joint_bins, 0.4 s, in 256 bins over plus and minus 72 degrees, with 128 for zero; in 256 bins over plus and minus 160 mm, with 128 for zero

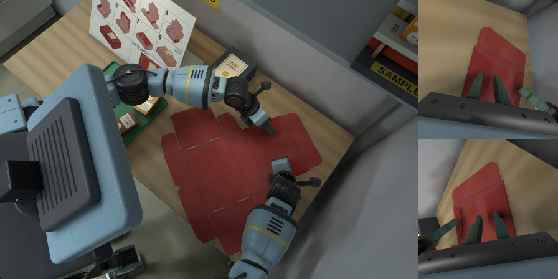R joints 131 24 -112 65 108 -37 46, 750 -120 29, 51 41 -76, -4 -86 -50, 25. L joints 116 8 -80 44 86 -53 39, 767 19 28, 45 -45 -77, -3 -87 49, 25. Torso joints 337. Base. Camera 379 -268 1003, 18 32 -93, 90 -43 3

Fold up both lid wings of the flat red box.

142 131 128 132 130 103 125 84 142 132 123 135 132 105 129 83 130 128 128 128
